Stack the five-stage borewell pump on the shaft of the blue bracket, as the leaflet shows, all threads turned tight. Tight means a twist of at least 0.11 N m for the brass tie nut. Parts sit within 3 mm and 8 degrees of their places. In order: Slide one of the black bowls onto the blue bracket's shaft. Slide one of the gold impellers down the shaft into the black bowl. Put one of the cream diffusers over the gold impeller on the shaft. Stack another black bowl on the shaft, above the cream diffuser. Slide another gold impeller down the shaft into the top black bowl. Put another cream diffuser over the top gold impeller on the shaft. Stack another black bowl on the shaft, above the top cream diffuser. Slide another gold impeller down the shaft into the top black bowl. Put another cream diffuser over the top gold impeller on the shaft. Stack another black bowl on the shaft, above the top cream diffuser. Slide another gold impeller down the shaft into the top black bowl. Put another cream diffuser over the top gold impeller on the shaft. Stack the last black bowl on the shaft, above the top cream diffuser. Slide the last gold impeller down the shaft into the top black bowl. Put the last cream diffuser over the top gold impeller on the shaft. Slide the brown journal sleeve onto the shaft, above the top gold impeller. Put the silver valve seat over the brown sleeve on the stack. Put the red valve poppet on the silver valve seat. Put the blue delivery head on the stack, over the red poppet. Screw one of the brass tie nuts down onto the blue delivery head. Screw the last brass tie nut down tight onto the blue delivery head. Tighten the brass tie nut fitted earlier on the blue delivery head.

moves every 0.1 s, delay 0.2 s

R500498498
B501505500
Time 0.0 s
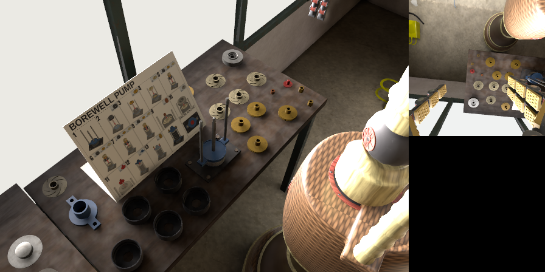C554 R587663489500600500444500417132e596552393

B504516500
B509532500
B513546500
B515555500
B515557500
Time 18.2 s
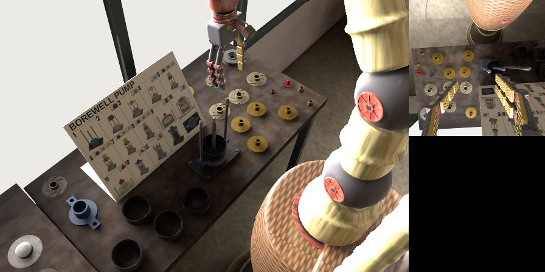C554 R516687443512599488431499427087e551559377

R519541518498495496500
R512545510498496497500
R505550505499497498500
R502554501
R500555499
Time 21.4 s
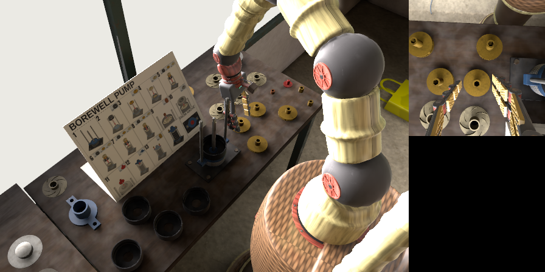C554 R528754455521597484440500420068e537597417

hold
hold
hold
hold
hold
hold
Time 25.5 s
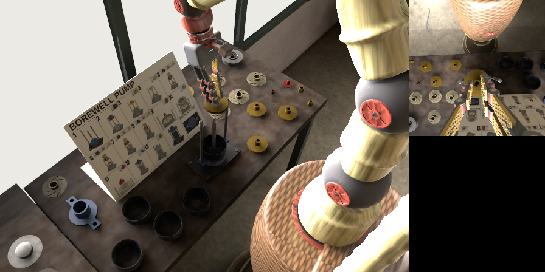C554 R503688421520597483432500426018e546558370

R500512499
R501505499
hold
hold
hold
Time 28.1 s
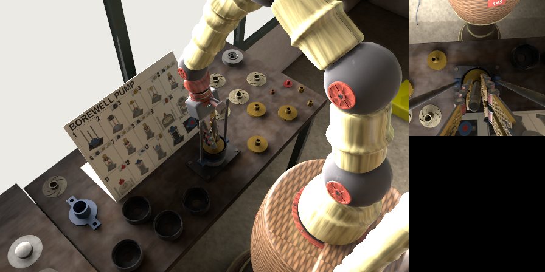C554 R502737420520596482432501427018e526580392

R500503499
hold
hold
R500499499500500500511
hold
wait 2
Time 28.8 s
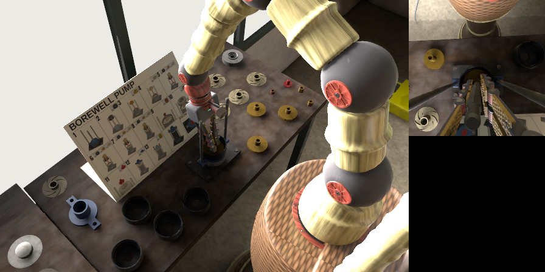C554 R502741420519597483432501427018e524583394

hold
hold
hold
hold
R501494499
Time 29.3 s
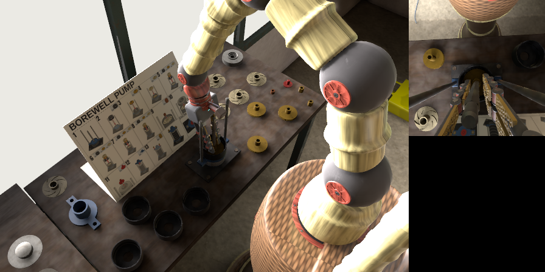C554 R502741420519597483432501427029e524583394

R501488500
R501478500
R501467499
R501456499
R500447500
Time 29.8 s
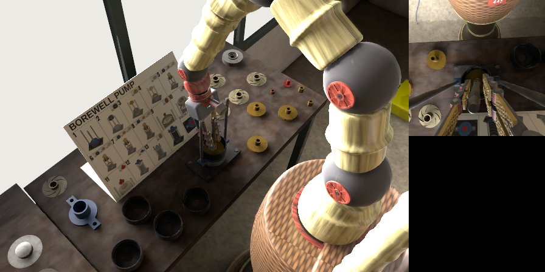C554 R502736420519597483432501427029e526580392

R501443500
R500441500
R501442500
R500442501
R502447506
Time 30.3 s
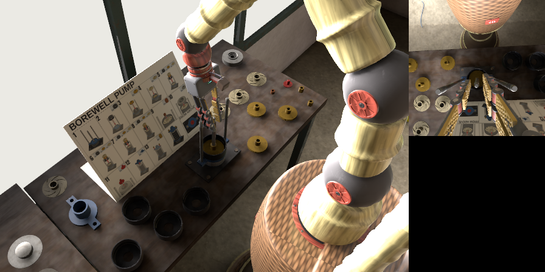C554 R502709420519597483432501427029e536566380

R503454513
R504463521
R504472528
R505483530
R505495528
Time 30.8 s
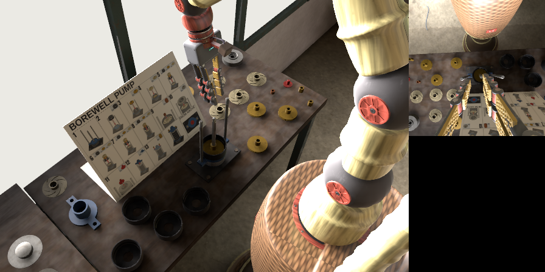C554 R503686426519597483432500427029e545558372

R506510525
R505525526
R505537527
R505544528
R505547529
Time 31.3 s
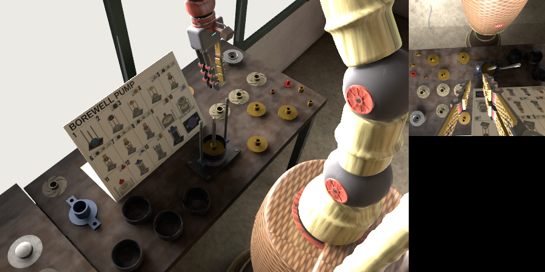C554 R505690440519596482432500427029e543562381

R505548529
R506548528
R505548528
R505548528
R504547528
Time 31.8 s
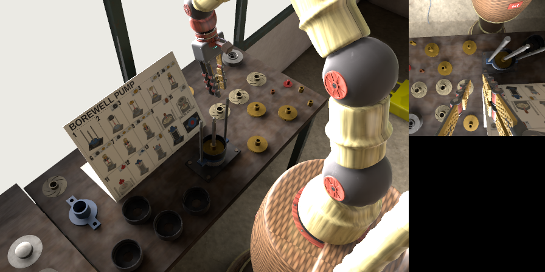C554 R507715455520596481432500427029e535576399

R504544526
R504539523
R503533518501499501500
R503527513
R502520509
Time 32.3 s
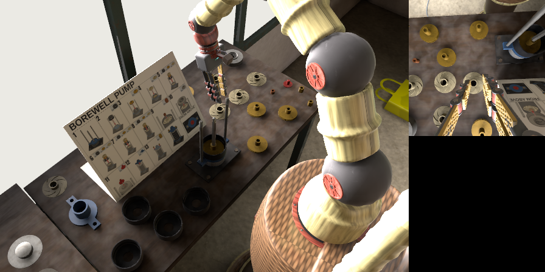C554 R509737469520596481432500427029e531593416

R501514504
R500507501
hold
R500499499
hold
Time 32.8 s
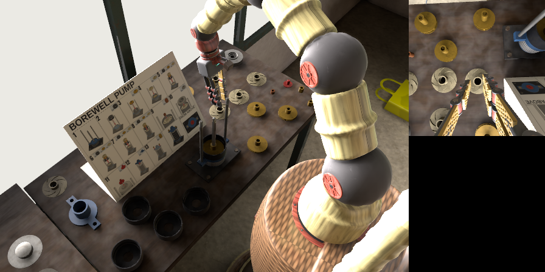C554 R509746472519596482432500426029e530602421

hold
hold
hold
R500497498
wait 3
R500503498500500500513
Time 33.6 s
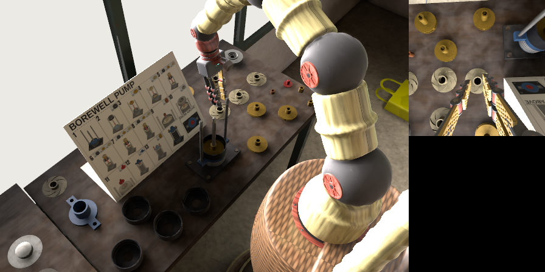C554 R509746472519597482432500426029e530601421

R499508498
R499512498
R500512499
R500513498
R500513498501500501500
R500510499
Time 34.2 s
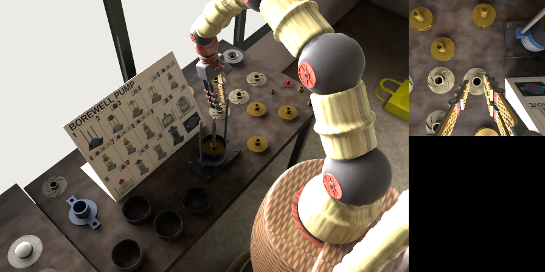C554 R509751472519596482432500426038e529605422

R501507499
R501503499
hold
hold
hold
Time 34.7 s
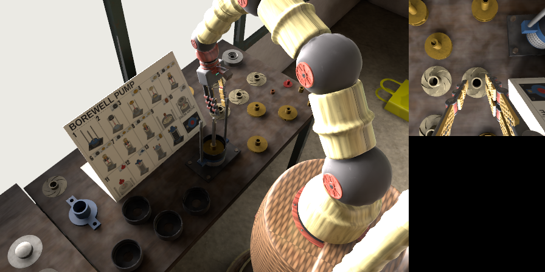C554 R509756472518597483432500426042e528608424

R500499499500500500460
R500499499500500500460
R500498499500500500460
hold
hold
R500499498500500500464
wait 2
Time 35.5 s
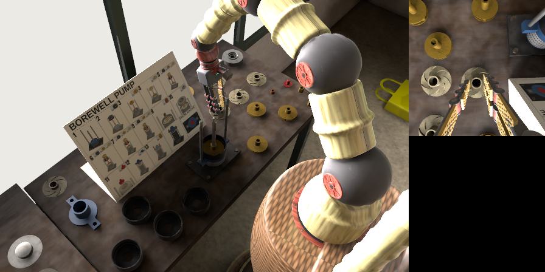C554 R509756472518597482432499426028e528608424

hold
hold
hold
hold
R501494499
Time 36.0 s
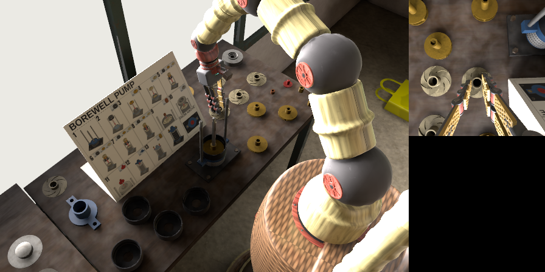C554 R509756472518597482432499426025e528608424

R501488499
R500476499
R500464497
R499452496
R499444492
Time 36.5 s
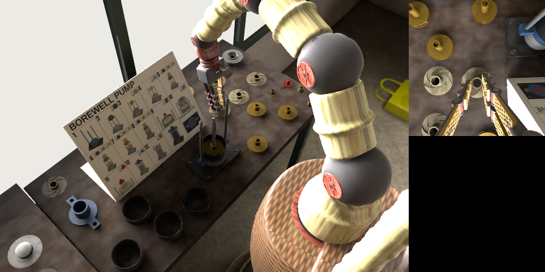C554 R509752472518597482432499426025e529605423

R499440489
R499440485
R498441481
R497442477
R496443475
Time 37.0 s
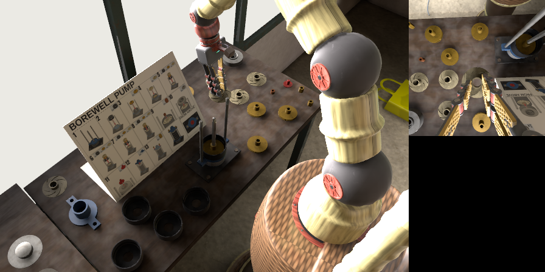C554 R508726468518597483433500426025e534587411

R496444473
R497446471499501499500
R496449470
R496456469
R495464468
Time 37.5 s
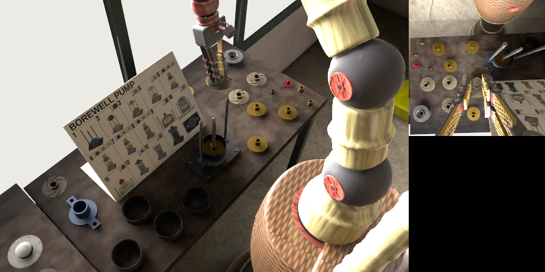C554 R507698456518597483432500426025e540570394

R495475464
R495486462
R495496457
R494504454
R494512457
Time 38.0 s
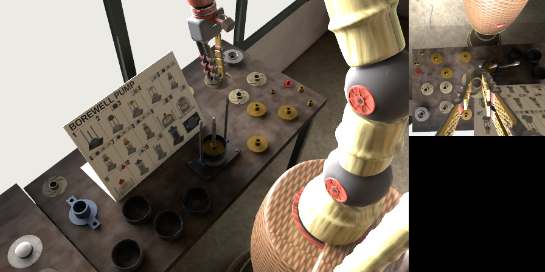C554 R505683440519597483432500427025e544560379

R495521466
R497527478
R500528489499500501500
R501523496
R502516498
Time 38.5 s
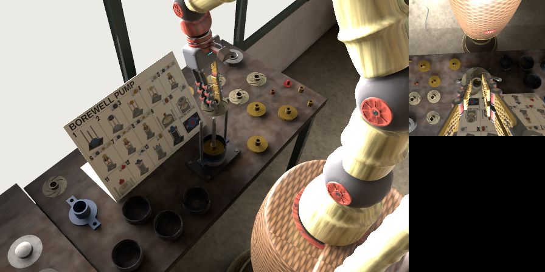C554 R502691421519597483432500427025e544559372

R501508499
R501502499
hold
hold
hold
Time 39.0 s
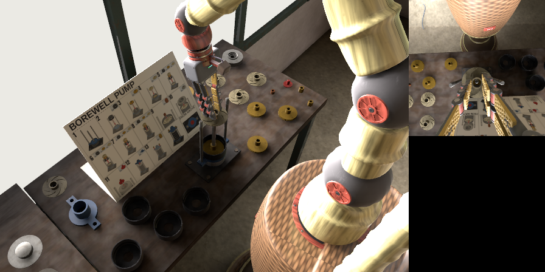C554 R502699420518597482432499427025e542561374

hold
R501499500
hold
hold
R501499500
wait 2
R501504500
R501511500
R501522499
R501531499
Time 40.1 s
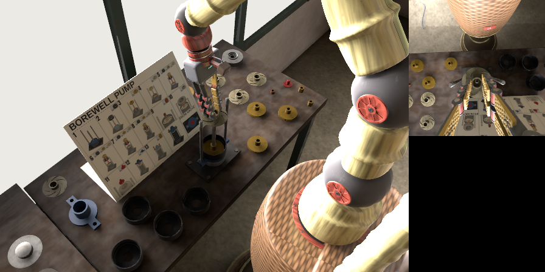C554 R502700420518597482432499427025e541562375

R501538499
R501541500
R501541500
R501539499
R501534499
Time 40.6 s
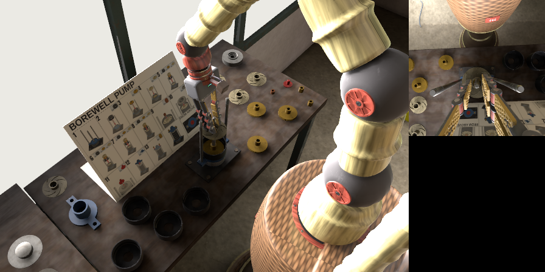C554 R502718421519597482432499427025e535569383

R501529499
R500522499
R500517499
R500513499
R501512499
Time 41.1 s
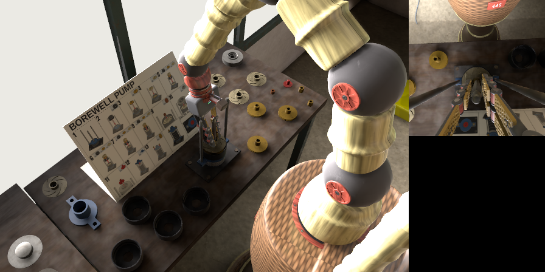C554 R502734420518597482432499427025e528578390

R501509500
R501506500
R501503499
hold
hold
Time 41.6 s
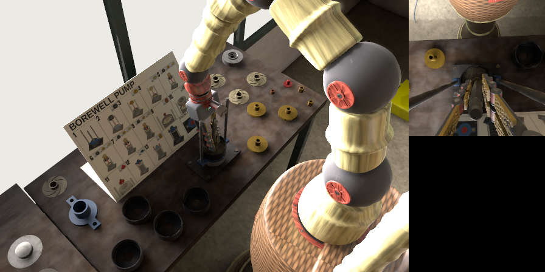C554 R502740420518597482432499427025e525582393

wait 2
R500499500500500500510
R500499500500500500509
hold
R501499499
hold
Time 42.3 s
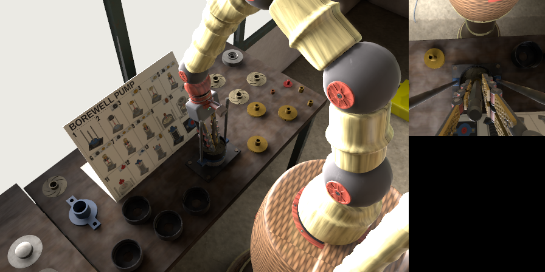C554 R502740420518597482432499427025e525582393

hold
R501498499
R501493499
R501485499
R501472500
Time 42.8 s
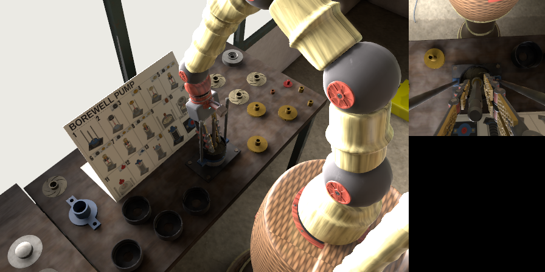C554 R502740420518597482432499427034e525582393

R501462500
R501452500
R501447499
R500444500
R500445500
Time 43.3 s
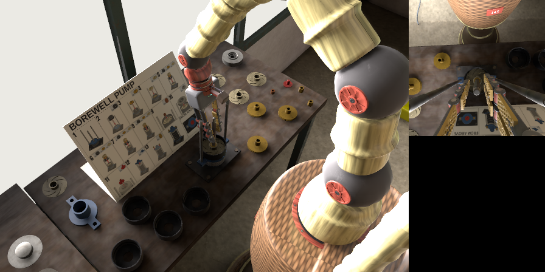C554 R502723420518597483432499427034e531573386

R501449500
R501456500
R501464499
R501471500
R501480500
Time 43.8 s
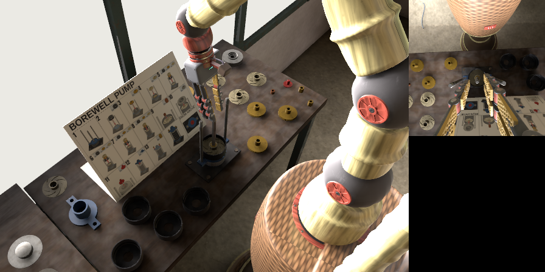C554 R502698420518597483432499427034e542562375

R501487500
R501493499
R501496499
hold
hold
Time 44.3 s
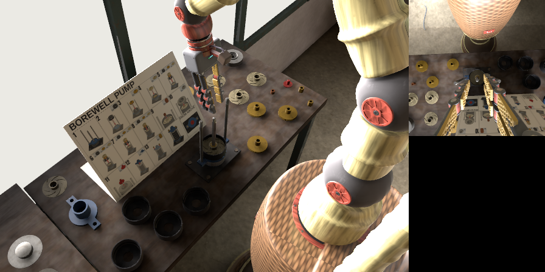C554 R502691420518597482432499427034e545559371

hold
R499499493500498501540
R496499485500497501540
R493499474501494502540
R490498465501492504540
R487498455501489505540
R485498450501488506540
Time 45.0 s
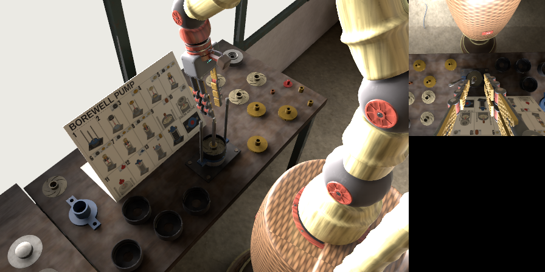C554 R500691415518597483435499424038e545558368

R485501452501489505540
R487504458500490505539
R490513466500490504500
R492523473500490504500
R495536480501490504500
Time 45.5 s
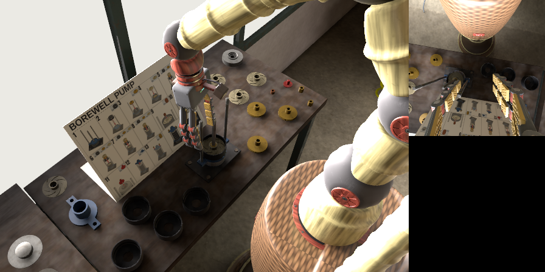C554 R493692392513599489451497413081e550555356

R497545487501489505500
R498551490501488505500
R498554492502487506500
R499555491502487505500
R499553491503487505500
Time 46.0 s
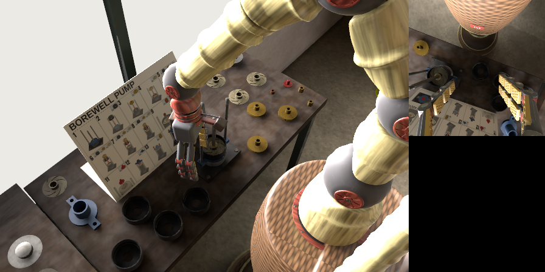C554 R490710383508599493469496405102e542559357

R499549492503488505500
R499543493502489505500
R499535496501492504500
R499527497501494503500
R501519498
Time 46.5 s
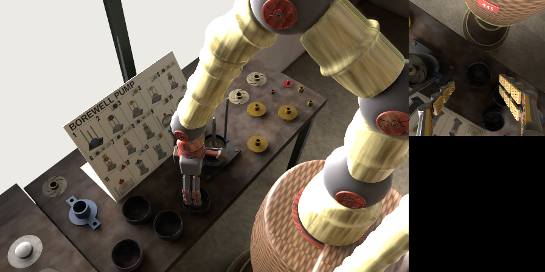C554 R489736378503600499490499401102e526571362

R502512499501499501500
R501505501
hold
hold
hold
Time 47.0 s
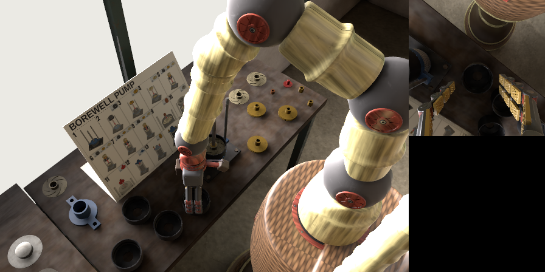C554 R489746377500600500495500400102e520578364

hold
R502504499
R502510499
R503516499
R502518499
R502515499
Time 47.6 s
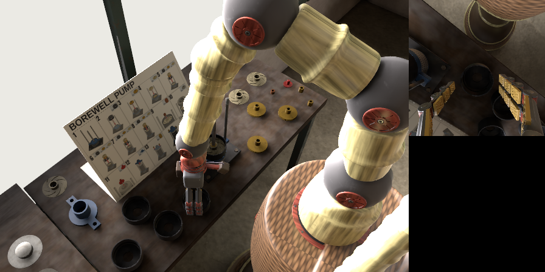C554 R489749377500600500495500400102e518579364

R501509500
R501504500
hold
hold
hold
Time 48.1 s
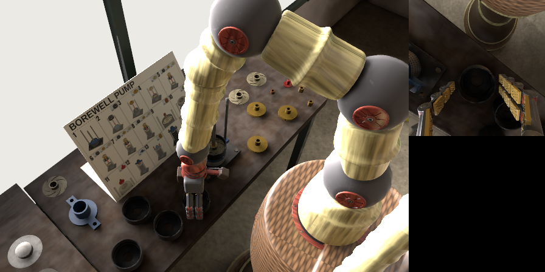C554 R489755377500600500495500400102e513585366

R501498501500500500460
R501498501500500500460
R501498500500500500460
hold
R501499500500500500460
R502499500500500500460
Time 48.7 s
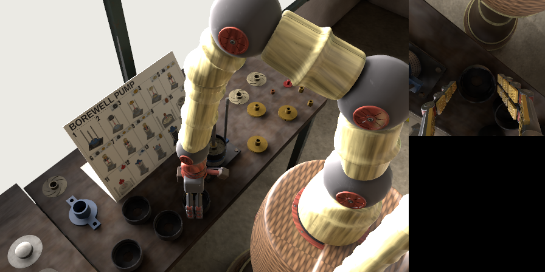C554 R489755377500600500495500400092e513585366

R502499501500500501490
R502499500500500501490
R501499500500500500490
R501499500
R501495500
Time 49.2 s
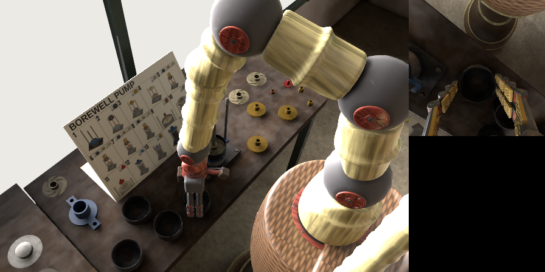C554 R489755377500600500495500400084e514584366

R501489500
R501478501
R502466500
R501454501
R501446500
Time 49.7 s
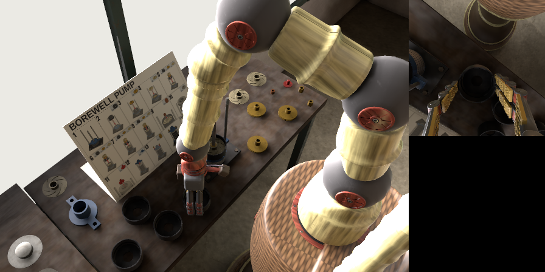C554 R489750377500600500495500400084e516581365

R500442501
R500440501
R501440501
R501441502500499499500
R503444506500497499500
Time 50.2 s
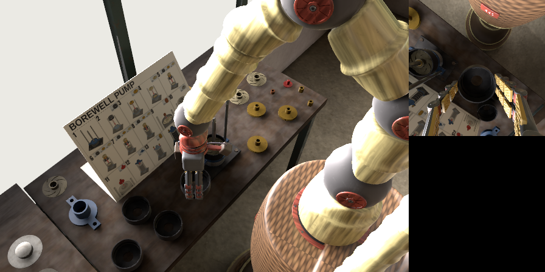C554 R489723377499600500495500400084e536564357

R504447513500495499500
R508452521499494500500
R511455530499494500500
R513459537500494499500
R514463541501494499500
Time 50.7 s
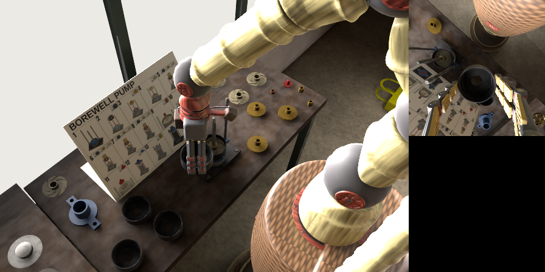C554 R491697383499600499503499400084e556554349

R515472543501494499500
R517482546501494499500
R517493547501494499500
R516502546501494499500
R514512539501495499500
